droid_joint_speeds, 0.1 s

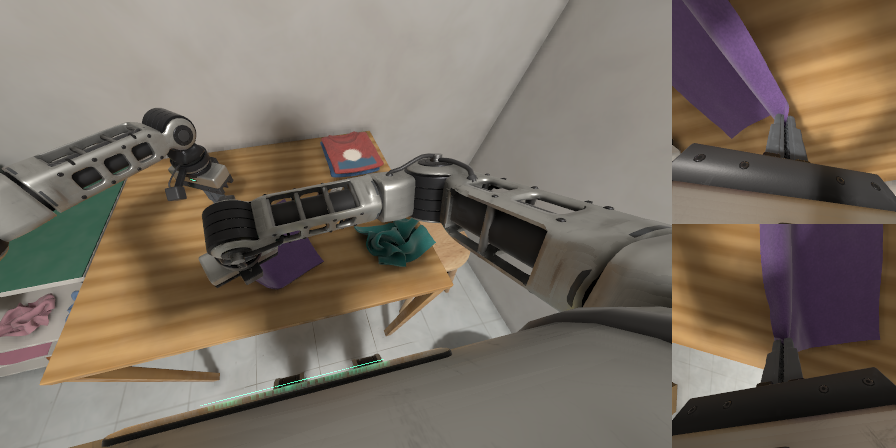R joints 62 1 -90 100 -131 84 73, 333 126 108, 20 22 -95, 44 -89 -11, 3. L joints 71 32 -81 73 74 -81 12, 539 196 103, 4 -1 -100, 47 88 2, 3. Torso joints 440. Base. Head -12 55. Camera 110 -15 542, 56 -12 -82, -21 -98 0

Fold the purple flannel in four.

[-0.05, 0.16, 0.18, 0.08, 0.10, 0.18, 0.41, 0.95, 0.05, -0.11, -0.01, 0.00, -0.01, -0.01, 0.10, 0.95, -0.003, 0.000, 0.000, 0.00, 0.00, 0.00]
